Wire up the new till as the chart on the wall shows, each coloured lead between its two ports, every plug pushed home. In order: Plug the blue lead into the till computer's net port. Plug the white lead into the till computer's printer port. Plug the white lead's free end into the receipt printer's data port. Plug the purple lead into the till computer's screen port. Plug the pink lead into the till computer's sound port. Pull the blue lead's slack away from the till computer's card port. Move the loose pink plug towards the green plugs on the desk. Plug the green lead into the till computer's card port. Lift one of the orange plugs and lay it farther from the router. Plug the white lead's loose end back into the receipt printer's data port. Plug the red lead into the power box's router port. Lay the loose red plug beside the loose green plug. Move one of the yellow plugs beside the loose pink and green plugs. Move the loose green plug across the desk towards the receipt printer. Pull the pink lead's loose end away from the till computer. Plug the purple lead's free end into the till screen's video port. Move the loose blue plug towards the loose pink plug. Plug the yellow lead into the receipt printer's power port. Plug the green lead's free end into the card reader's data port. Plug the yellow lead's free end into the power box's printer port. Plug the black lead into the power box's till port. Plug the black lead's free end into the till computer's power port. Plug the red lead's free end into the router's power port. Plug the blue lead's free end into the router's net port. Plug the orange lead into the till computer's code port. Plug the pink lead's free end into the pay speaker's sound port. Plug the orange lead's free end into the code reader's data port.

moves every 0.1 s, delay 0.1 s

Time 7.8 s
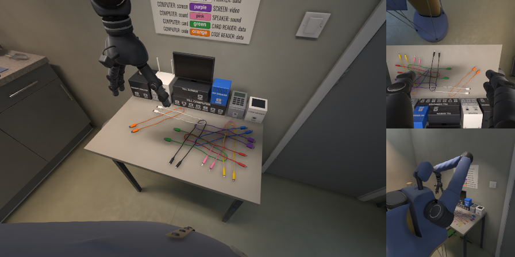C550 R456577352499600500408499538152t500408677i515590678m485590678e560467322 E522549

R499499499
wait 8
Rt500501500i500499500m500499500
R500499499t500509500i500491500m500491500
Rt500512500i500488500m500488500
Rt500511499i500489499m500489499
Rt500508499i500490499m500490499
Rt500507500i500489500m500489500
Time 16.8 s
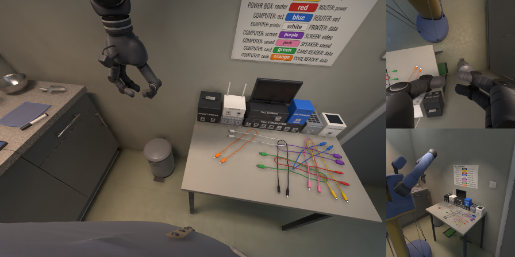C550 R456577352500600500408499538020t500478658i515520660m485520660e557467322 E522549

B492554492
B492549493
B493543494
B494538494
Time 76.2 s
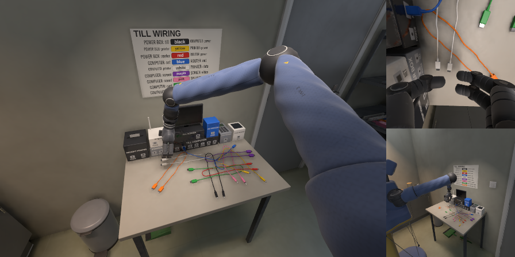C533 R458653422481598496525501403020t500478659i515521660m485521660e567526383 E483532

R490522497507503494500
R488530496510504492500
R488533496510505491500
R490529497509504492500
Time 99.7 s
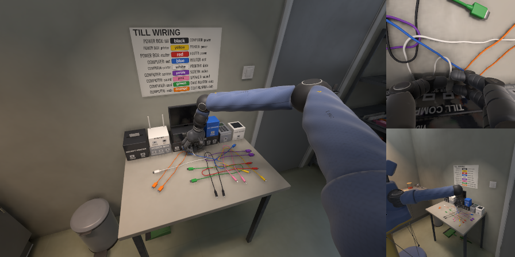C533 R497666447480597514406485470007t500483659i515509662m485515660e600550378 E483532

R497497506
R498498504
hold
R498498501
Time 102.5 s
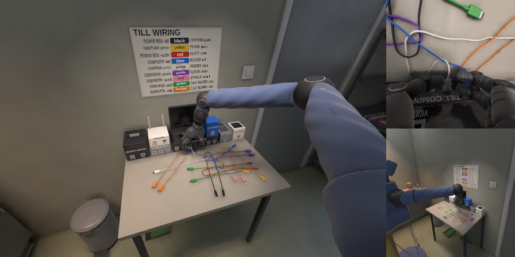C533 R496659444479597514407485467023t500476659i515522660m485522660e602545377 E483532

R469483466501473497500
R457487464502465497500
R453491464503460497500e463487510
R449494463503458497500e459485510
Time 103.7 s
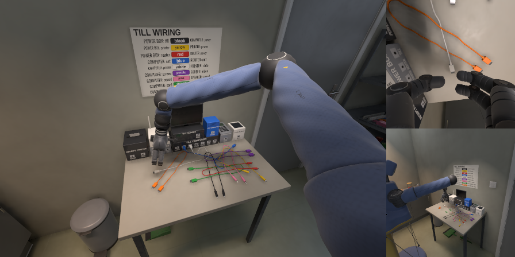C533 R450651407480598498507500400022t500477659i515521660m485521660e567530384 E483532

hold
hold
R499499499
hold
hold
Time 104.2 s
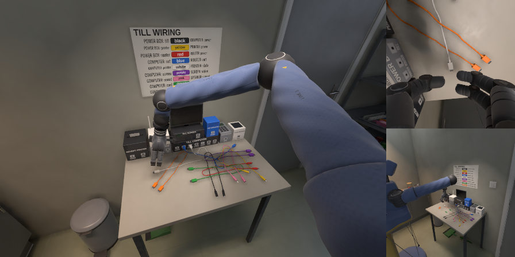C533 R449651406479598498508500400022t500477659i515521660m485521660e567531384 E483532

hold
R499505499500497499500
R499513499501494498500
R499525500501490496500e479506504
R498533500501487495500
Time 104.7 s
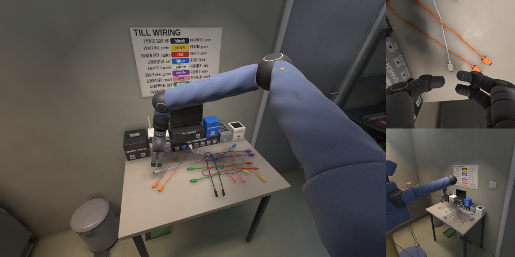C533 R449655407481598497514500401022t500477659i515521660m485521660e562532385 E483532

R498534500501487495500
R499531499502490496500
R500522499502495498500
R500515499501498499500
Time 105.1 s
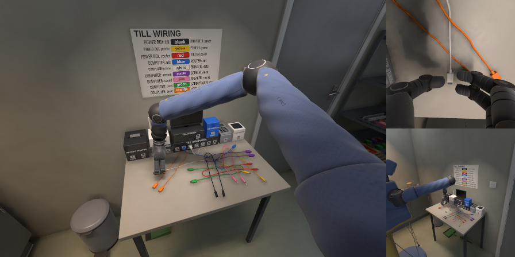C533 R449670407488599496530500405022t500477659i515521660m485521660e554538386 E483532

R500510499
R499506499
hold
hold
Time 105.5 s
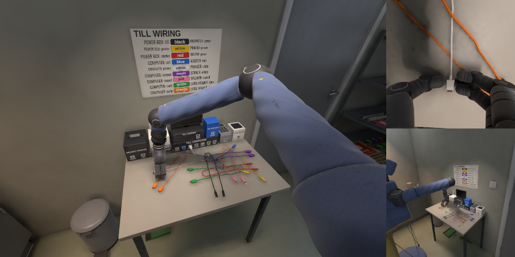C533 R449675407489599496531500405022t500477659i515521660m485521660e553540386 E483532

Rt500504500i500496500m500496500
Rt500505500i500495500m500495500
Ri500495500m500495500
Rt500504500i500495500m500495500
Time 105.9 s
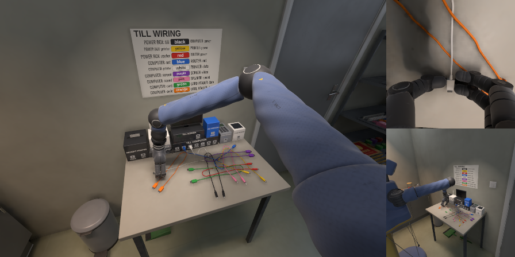C533 R449675407489599496531500405013t500481659i515517660m485517660e553540386 E483532

Rt500500499i500495500m500499500
Rt500498500i500495500
Ri500495500
Rt500499500i500495500
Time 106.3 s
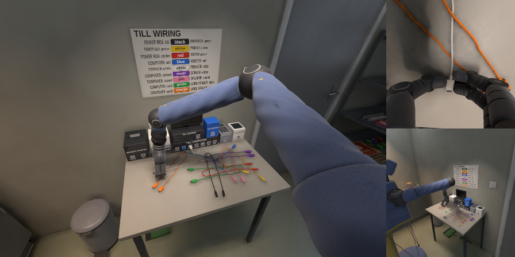C533 R449675407489599496531500405011t500480659i515511660m485516660e553540386 E483532

Rt500502499i500500499m500499499
Rt500504499i500499499m500497499
Rt500505498i500499498
Ri500498499m500497499
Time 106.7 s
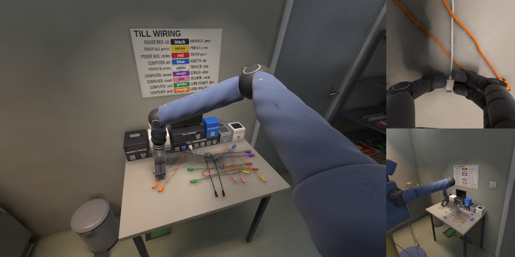C533 R449675407489599496531500405008t500482659i515510660m485515660e553540386 E483532

Rm500497499
hold
hold
hold
hold
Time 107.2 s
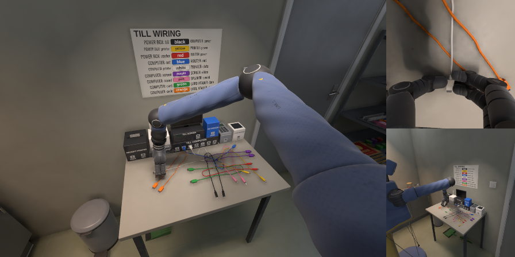C533 R449674407489599496531500405008t500482658i515510660m485515660e553540386 E483532

hold
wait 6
R500496499m500497499
R499492499500501500500
R496484499500504500500t500503499i500497499
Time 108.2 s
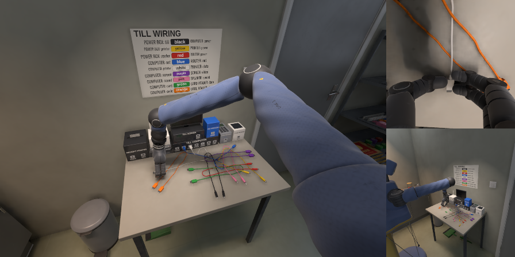C533 R449673407489599496530500405008t500482658i515510660m485515660e554540386 E483532

R492477500499508500500t500504499
R486474502498518500500t500504498i500496498m500496498e494493499
R481476503498528500500
R478482503497537500500t500505498i500495498m500494498
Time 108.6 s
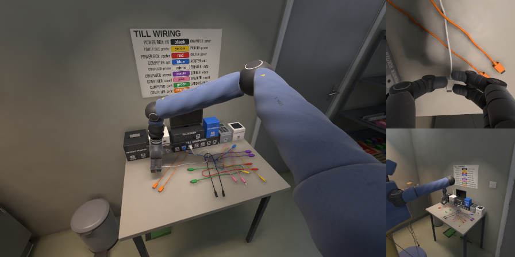C533 R444664408487599497506498400007t500483658i515510660m485515660e552537386 E483532

R478490503496543501500
R479496503496546503500t500507497i500494497m500494497
R479498503497547503500e498522503
R480499503498547503500t500508496i500493496m500493496e494519502
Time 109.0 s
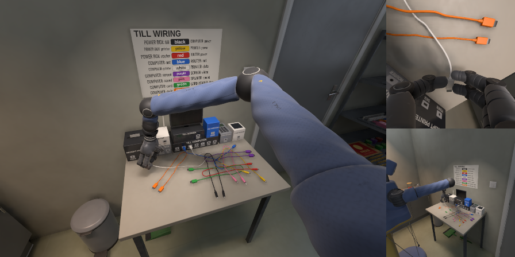C533 R435662410483599501444491418007t500483659i515510661m485515661e551545387 E483532

R479499503499545504500e491518501
R481504506499538504500t500509495m500492496e490519501
R485506511499529503500
R488509515500518502500t500510494i500492495m500491495
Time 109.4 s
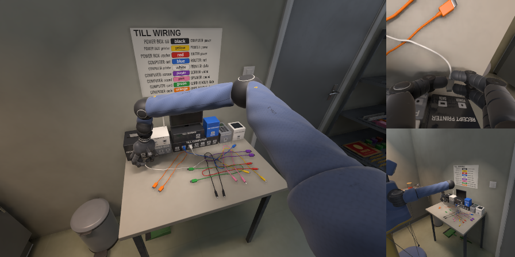C533 R428663414481598509409486461007t500483659i515510661m485515661e547551387 E483532

R492512517501508501500
R494508513
R497505507t500511494i500490495m500490495
hold
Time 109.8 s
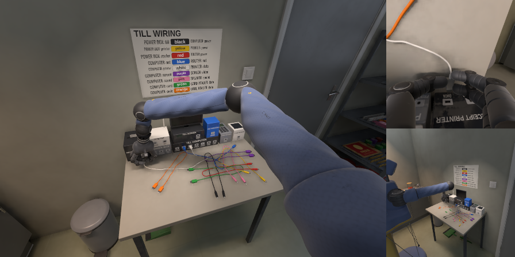C533 R425667420481598510407485467007t500483659i515510661m485515661e543555387 E483532

R499499500t500512493i500490494m500489494
hold
Rt500514492i500489493m500488493
hold
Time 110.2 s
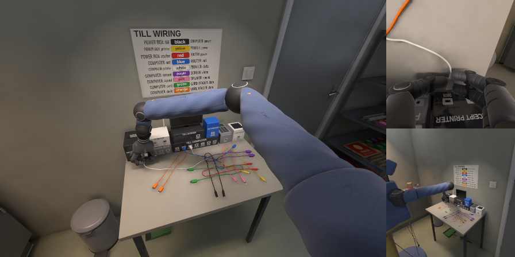C533 R425667420481597511407485467007t500483659i515510661m485515661e543555387 E483532

hold
R499499501t500515491i500488493m500487493
R498499504
R496498507500501500500
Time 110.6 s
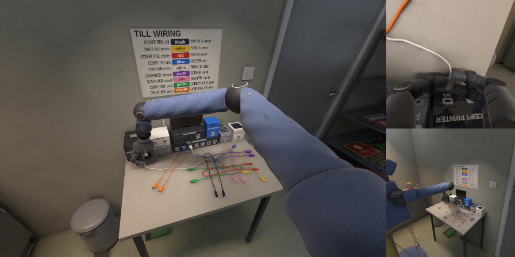C533 R425667421481597511407485467007t500483659i515510661m485515661e543555387 E483532

R495498510
R495499511501501499500
R495499510
R496498508t500516491i500487492m500486492
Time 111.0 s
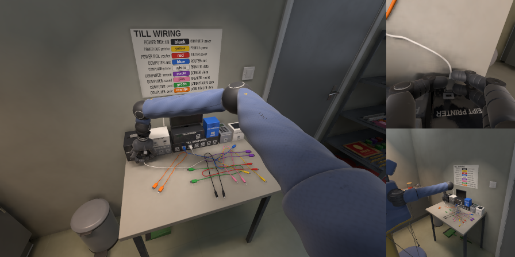C533 R423667426482598511406486468007t500483659i515510661m485515661e539555387 E483532

R498498507
R498499504
R498499502
hold
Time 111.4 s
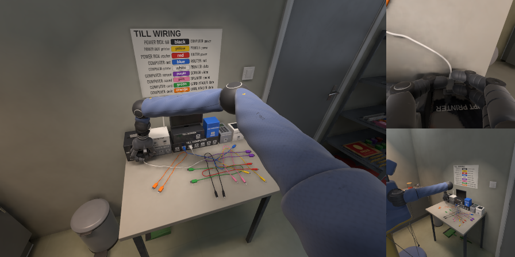C533 R422667428482598512406486468007t500483659i515510661m485515661e538555387 E483532

hold
hold
R498499503
R497498506
R496498507
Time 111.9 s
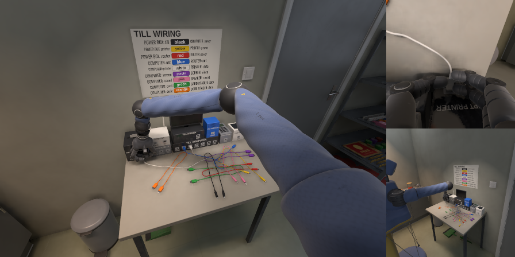C533 R422667429482598512406486468007t500483659i515510661m485515661e537556387 E483532

R496498508
hold
hold
R498499503
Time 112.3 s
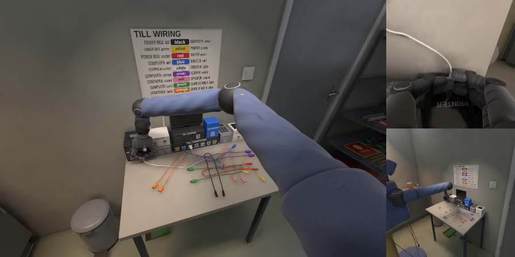C533 R422667431482598512406486468007t500483659i515510661m485515661e537556387 E483532

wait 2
R498499500t500511493i500492494m500491494
R499499498t500501497i500503497m500500497
Rt500494500i500511499m500506499
R499498498t500493501i500512500m500507500
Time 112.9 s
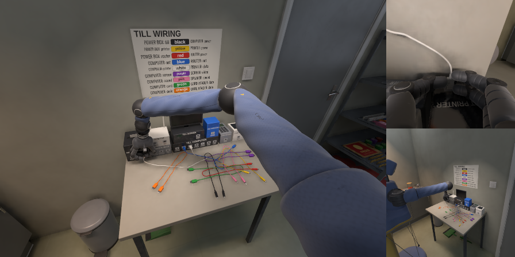C533 R422667430482598512406486468010t500482658i515513659m485516659e537556387 E483532

R500495497t500493501m500507501e500496500
R501493495t500497500i500504500m500503500
R502488490
R504485486
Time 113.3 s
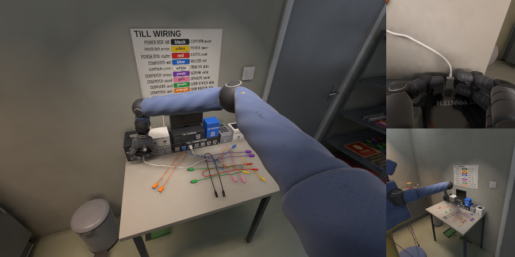C533 R423665428481598512406486468023t500476659i515522660m485522660e538553387 E483532

R512481484500502500500
R522480483500505500500i500501500m500501500
R534481489500509499500
R544484497500513499500e537491500
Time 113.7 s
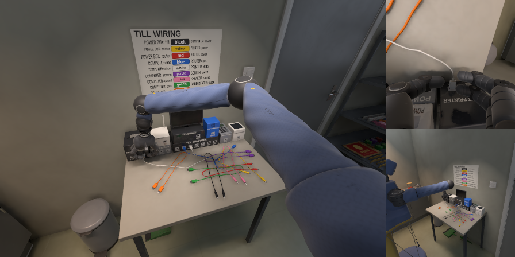C533 R431658423482597514404486475024t500476659i515522660m485522660e549549387 E483532

R554490504500517498500
R558495508500519498500
R560496510500520498500
R560497510500520498500e541498495
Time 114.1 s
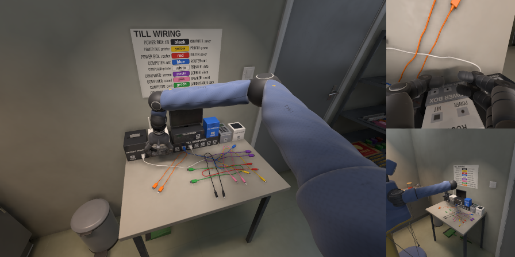C533 R455655426488598518401487501024t500476659i515523660m485523660e568548386 E483532

R559498510500520497500e533486494
R560498510500520497500e531482493
R560497510499520497500e533488492
R561498510499520498500e532483490
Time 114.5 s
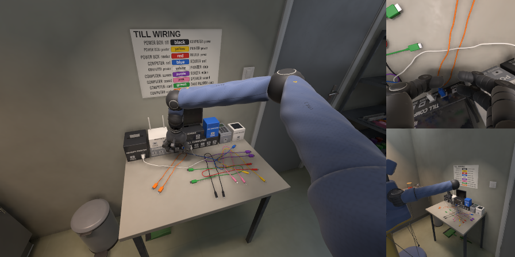C533 R481655430496598521405490530024t500476659i515523660m485523660e584542383 E483532

R560498510500519498500e529485490
R560496511500520498500e531493490
R560498510499520497500e529495490
R560498510499520497500e525487489
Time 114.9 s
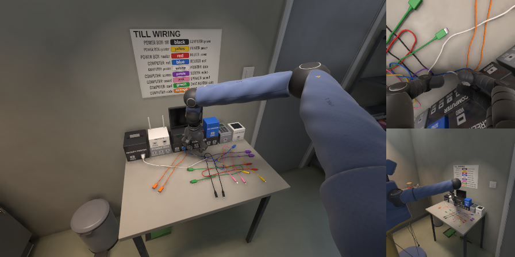C533 R507654435504598520417492556024t500476659i515523660m485523660e597537378 E483532

R561497511499520498500e526489488
R560496511500520498500e528497488
R560497510499519498500e527504489
R560497510499520498500e526505489
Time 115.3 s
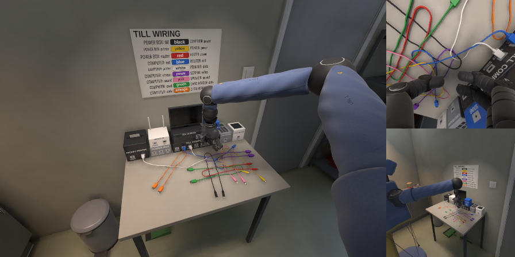C533 R533653439511598516437495577024t500476659i515523660m485523660e610533372 E483532

R560498510499520498500e523501489
R560497511499520497500e516492490
R559496511499519498500e514493491
R559496511499519498500
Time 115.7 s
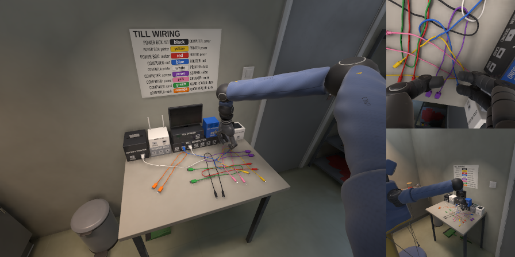C533 R559653444517598510462497592024t500476659i515523660m485523660e619531366 E483532

R559497510499519498500
R556498510499518498500
R547498508499516498500e508505496
R538497506500513499500
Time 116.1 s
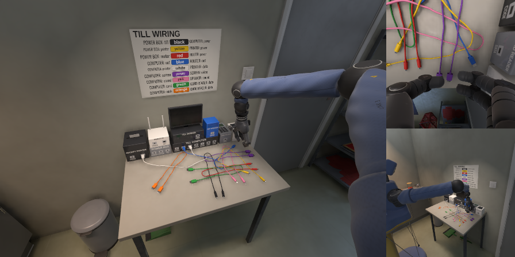C533 R582653448520598503487500599024t500476659i515523660m485523660e625534363 E483532

R523496504500508499500
R512497501500504499500
hold
hold
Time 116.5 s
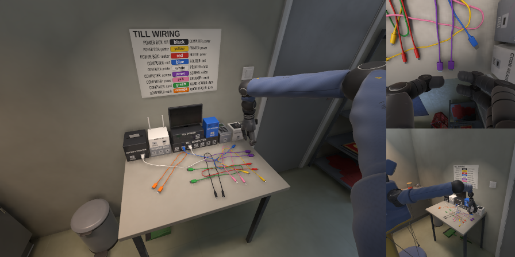C533 R590652449521598501495500600024t500476659i515523660m485523660e627534361 E483532

R499498499
hold
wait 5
R499497498
hold
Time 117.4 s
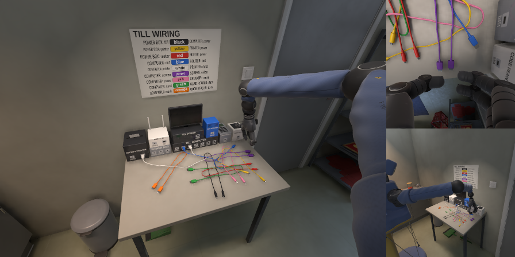C533 R590652449521598501495500600024t500476659i515523660m485523660e627534362 E483532

R499498499
hold
R499499499
R499504499499500502500
R498511499497500504500
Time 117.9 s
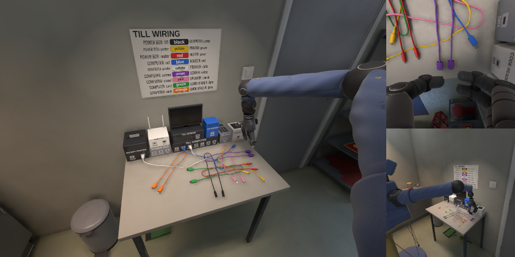C533 R589653449521598501495500600024t500476659i515523660m485523660e627535362 E483532

R497521499493499507500
R495529500491499510500e489522511
R495532500492499510500e488521511
R496530499494499509500
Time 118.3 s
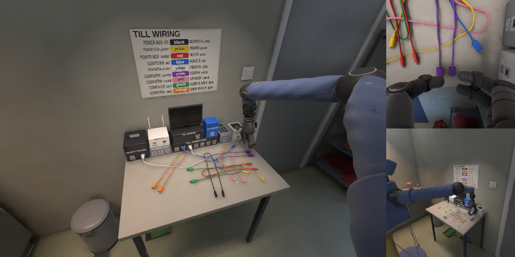C533 R588663449510599491494510599024t500476659i515523660m485523660e624542365 E483532

R498523499496500506500
R499516499
R499510499
R499506500
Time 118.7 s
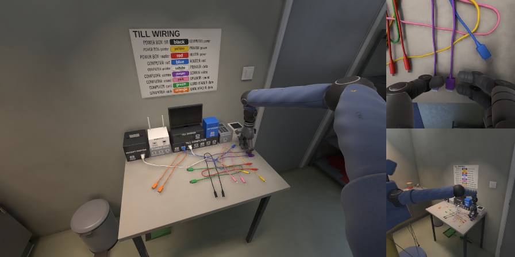C533 R587673449503599486492515599024t500476659i515523660m485523660e622547367 E483532

R499502504501500499500
R498500507502500499500
R498499511504499498500
R498498512505499497500
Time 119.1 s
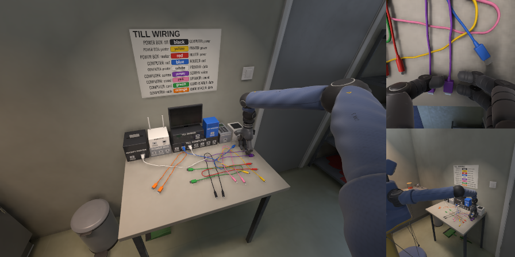C533 R587675452504599487492513599024t500476659i515523660m485523660e620548368 E483532

R498498513507500496500
R498499511509500495500
R499499508508500496500
R499499504505500497500
